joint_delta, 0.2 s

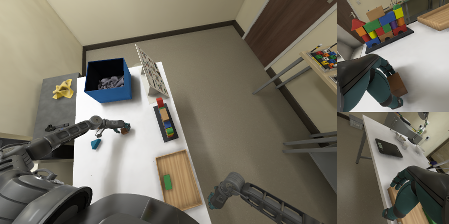R joints 30 75 -95 125 -109 66 61, 88 -301 113, 1 0 -100, -98 17 -1, 60, tips 15 9 125, 23 84 125, 6 85 125, -10 40 65. L joints -16 64 -30 84 121 -36 -85, 288 404 31, -14 -13 -98, -64 77 -1, 61, tips 14 -9 124, 24 -85 125, 7 -85 126, -10 -40 66. Torso joints 504. Base. Head 17 69. Camera 213 17 902, 35 11 -93, 30 -95 0

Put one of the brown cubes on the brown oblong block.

R500500500500500500500501t500500500i500500500r500500500 L499501500501500501500486t501488500i500512500m499512500r500500500
